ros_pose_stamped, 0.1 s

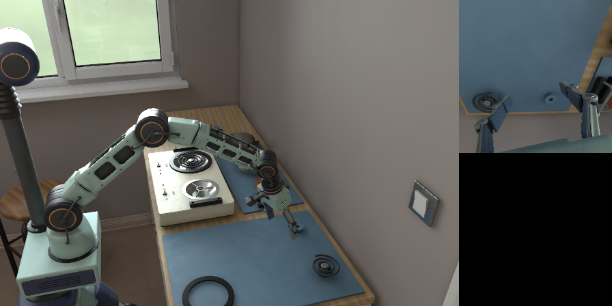R 703 -46 107, 27 9 -96, -32 95 0, 114. Base. Camera 253 -1064 1009, 22 84 -49, 97 -25 0
pose: {position: {x: 0.7029, y: -0.0460, z: 0.1068}, orientation: {x: -0.158, y: 0.977, z: 0.025, w: 0.141}}
gripper: {position: 0.1137}
base: {forward: 0.0000, left: 0.0000, turn_left: 0.000}

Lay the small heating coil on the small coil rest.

pose: {position: {x: 0.7315, y: -0.0885, z: 0.1028}, orientation: {x: -0.116, y: 0.980, z: 0.016, w: 0.161}}
base: {forward: 0.0000, left: 0.0002, turn_left: 0.000}
